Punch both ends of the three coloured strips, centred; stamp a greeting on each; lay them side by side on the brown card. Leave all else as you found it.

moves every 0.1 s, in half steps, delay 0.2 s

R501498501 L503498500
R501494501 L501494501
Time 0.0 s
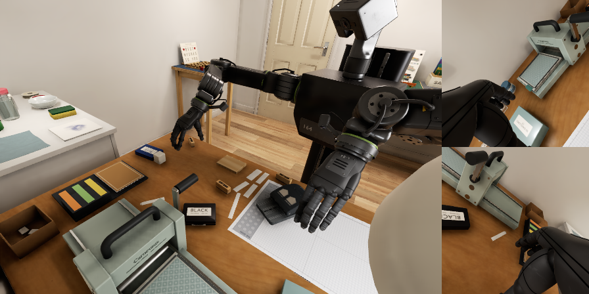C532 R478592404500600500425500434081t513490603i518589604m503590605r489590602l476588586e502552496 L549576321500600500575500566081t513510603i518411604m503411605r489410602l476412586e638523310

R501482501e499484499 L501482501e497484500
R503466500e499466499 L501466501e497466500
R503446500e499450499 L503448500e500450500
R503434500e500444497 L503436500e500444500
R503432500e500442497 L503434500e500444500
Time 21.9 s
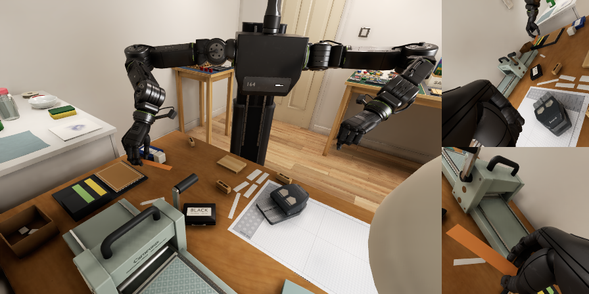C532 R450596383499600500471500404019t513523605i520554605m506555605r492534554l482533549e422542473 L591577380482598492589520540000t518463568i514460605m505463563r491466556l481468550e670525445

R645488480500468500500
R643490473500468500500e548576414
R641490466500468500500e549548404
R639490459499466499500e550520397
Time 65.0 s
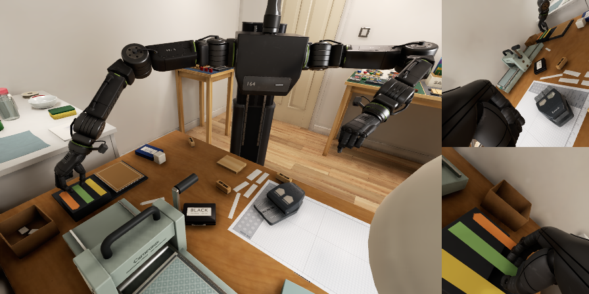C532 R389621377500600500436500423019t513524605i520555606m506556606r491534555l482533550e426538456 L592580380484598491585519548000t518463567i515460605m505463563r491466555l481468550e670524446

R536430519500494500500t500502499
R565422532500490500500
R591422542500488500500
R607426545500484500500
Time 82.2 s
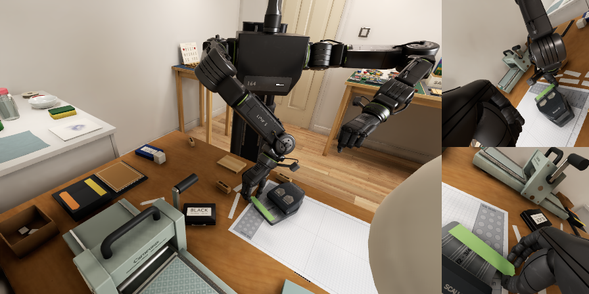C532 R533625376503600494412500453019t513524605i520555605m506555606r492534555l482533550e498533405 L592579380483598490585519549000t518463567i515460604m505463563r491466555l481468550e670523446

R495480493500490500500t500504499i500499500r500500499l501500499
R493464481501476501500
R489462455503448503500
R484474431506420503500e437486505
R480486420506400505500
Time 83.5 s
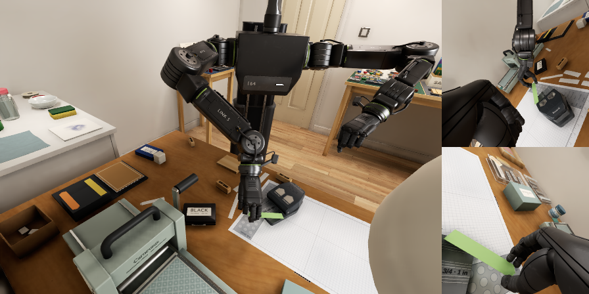C532 R528619353499600502510502401018t513524605i520554606m506555606r492534554l482533549e472534410 L592579380483598490585519549000t518463567i515460604m505463563r491466555l481468550e670524446

hold
R499498499499492499500
hold
hold
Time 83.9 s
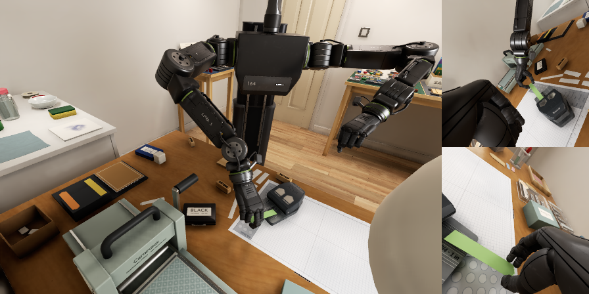C532 R527620349500600500544500410018t513524605i520554606m506555606r492534554l482533549e468536412 L592579380483598490585519549000t518463567i515460604m505463563r491466555l481468550e670524446

hold
R502510504
R503522506500502500500
R506530505
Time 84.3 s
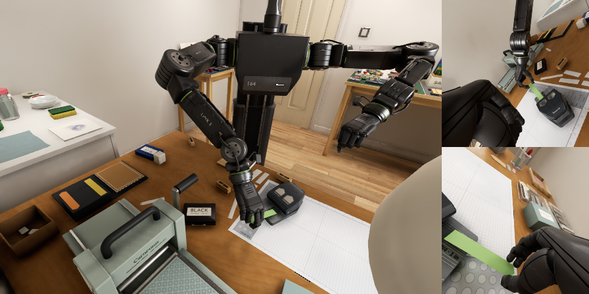C532 R527620349500600500545500411018t513524605i520554606m506555606r492534554l482533549e468536412 L592579380483598490585519549000t518463567i515460604m505463563r491466555l481468550e670524446

R506530505
R503520506
hold
hold
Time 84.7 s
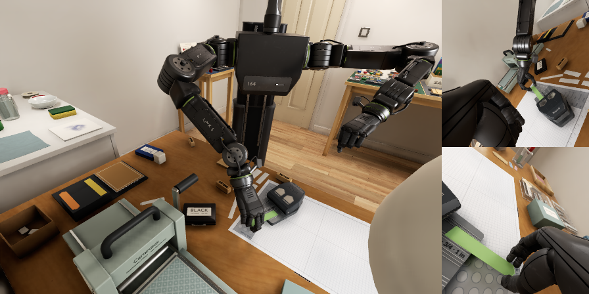C532 R528624349500600500544500410018t513524605i520554606m506555606r492534554l482533549e469539411 L592579380483598490585519549000t518463567i515460604m505463563r491466555l481468550e670524446

R499500501
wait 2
R507498504500498500500 L476510500
R517498508500496500500 L452522497
R527500511 L422538494
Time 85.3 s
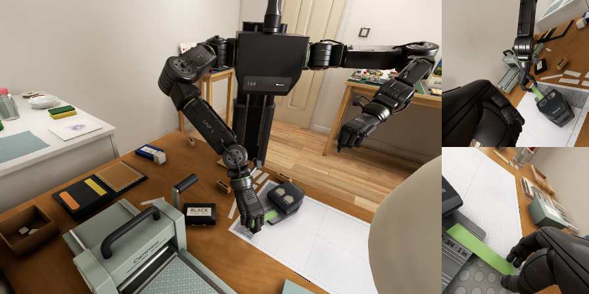C532 R528626349500600500544500410018t513524605i520554606m506555606r492534554l482533549e469540411 L592579380483598490585519549000t518463567i515460604m505463563r491466555l481468550e670524446

R532502515 L406550491500498500500
R534502519 L402564492e430496413
R532500521 L409576493
R528500520 L428592497
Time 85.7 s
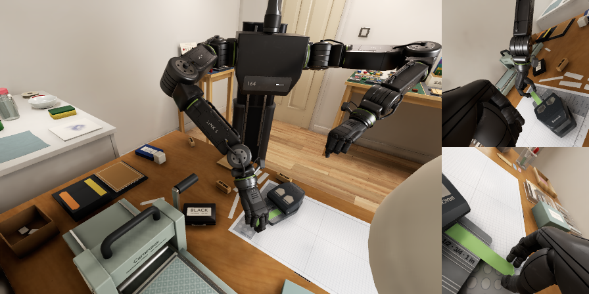C532 R531626351500600500546500411018t512524605i520554606m506555606r492534554l482533549e471541411 L582585379484598491585519549000t518463567i515460604m505463563r491466555l481468550e665523437

R522500517 L448602498
L470596500
L487580502
Rt500502500i500501500m500499500 L497550503
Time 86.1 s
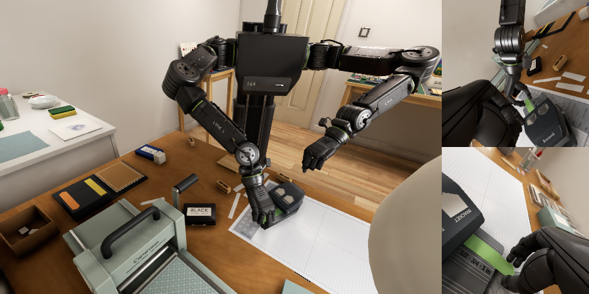C532 R536626353500600500546500411018t512524605i520554605m506555606r492534554l482533549e473542410 L569599377484598491585519549000t518463567i515460604m505463563r491466555l481468550e654528425

Rt500499500i500503500m500501500r500500501l500500501
R500498503t500498500i500504500m500502500
Rm500502500
hold
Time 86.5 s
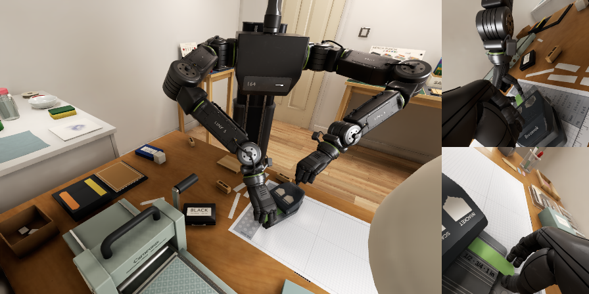C532 R537626354500600500546500411019t512523605i520555605m506555606r492533555l482533549e473542410 L567610377483598491585519549000t518463567i515460604m505463563r491466555l481468550e652537424

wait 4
Rt501505500i500494500m500495500
Rt501504499i500499500m500498499
Rt500504500i500498500m500497500
Rt500503499i499498499m500497499
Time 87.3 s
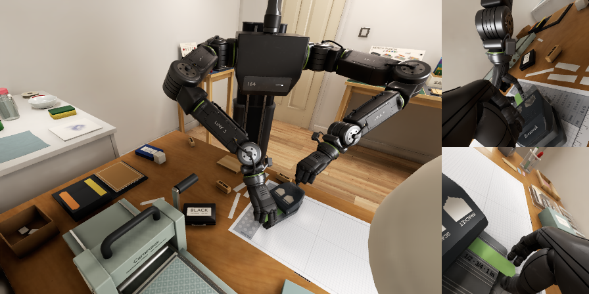C532 R537626354500600500546500411021t512523605i520557606m506556606r492534555l482533550e473542410 L567610377483598490585519549000t518463567i515460604m505463563r491466555l481468550e653537424

Rr500500499l500500499
R502498504
R503500506i500499500
hold
Rm499499499
R500498503t500501499i500501500m499500499
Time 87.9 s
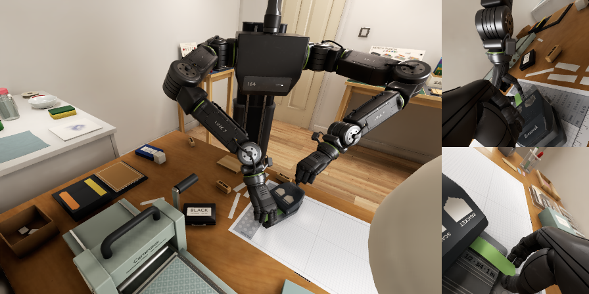C532 R537626354500600500546500411018t513523605i520554605m506555606r492533554l482533549e473542410 L567610377484598490585519549000t518463567i515460604m505463563r491466555l481468550e653537424

Rt500499500i500503500m500502500r500500501l500500501
Rt500498500i500503500m500503500
hold
hold
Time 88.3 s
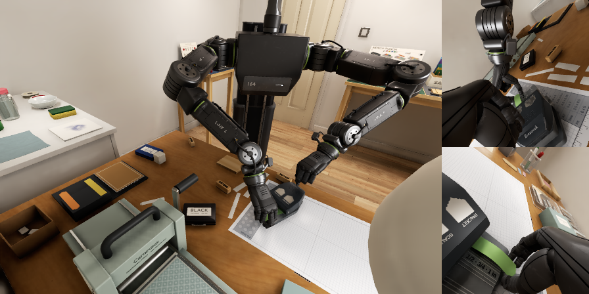C532 R538626354500600500546500411019t512523604i520555605m505555605r492533555l482533549e473543410 L567610377483598490585519549000t518463567i515460604m505463563r491466555l481468550e653537424

hold
hold
R497498500
R493498499
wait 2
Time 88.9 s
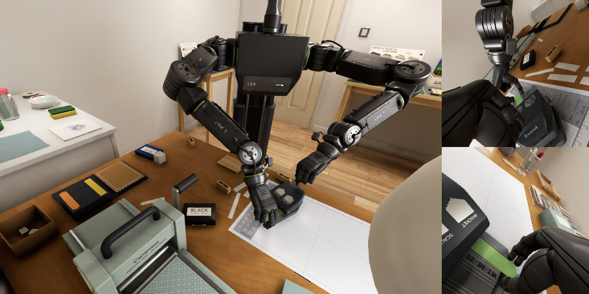C532 R538626354500600500546500411024t512521604i520558605m505558605r492533555l482533550e473543410 L567610377483598490585519549000t518463567i515460604m505463563r491466555l481468550e653537424

hold
Rt500504500i500497500m500497500
Rt500505500i500495500m500495500
Ri500495500m500495500
Ri500499500m500499500
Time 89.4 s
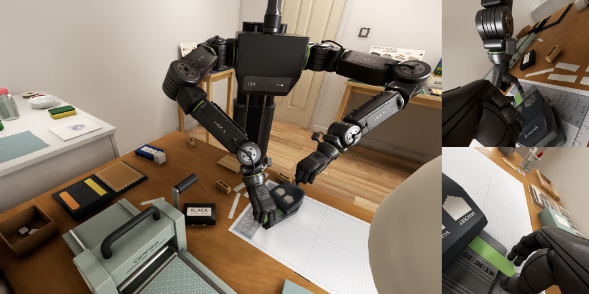C532 R537626354500600500546500411022t512522605i520557605m505557605r492533555l482533550e473542411 L567610377484598490585519549000t518463567i515460604m505463563r491466555l481468550e653537424

R499500501m500499499r500500499l500500499
R497500500500496500500t500504499i500499499
R494500500500494500500m500498499
R499498501
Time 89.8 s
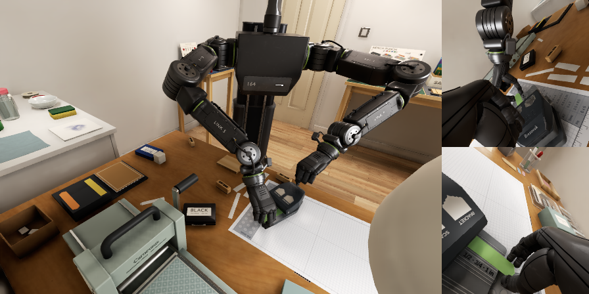C532 R537626354500600500546500411019t512524605i520555605m505555605r492533555l482533550e473542411 L567610377483598490585519549000t518463567i515460604m505463563r491466555l481468550e653537424

R503498506i500499500e504494498
R507498507m500498500e508496497
hold
Rt500502500i499500500m500499500
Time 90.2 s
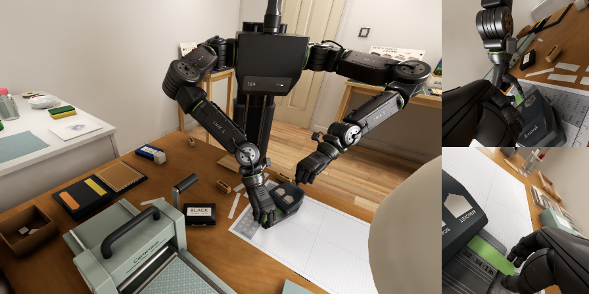C532 R537626354500600500548500412018t512524605i520555605m505555605r492533554l482533549e473542410 L567610377484598490585519549000t518463567i515460604m505463563r491466555l481468550e653537424

Rt500499500i500502500m500501500r500500501l501500501
Rt500498499i500503500m500502499
Rt500497499l500500501
hold
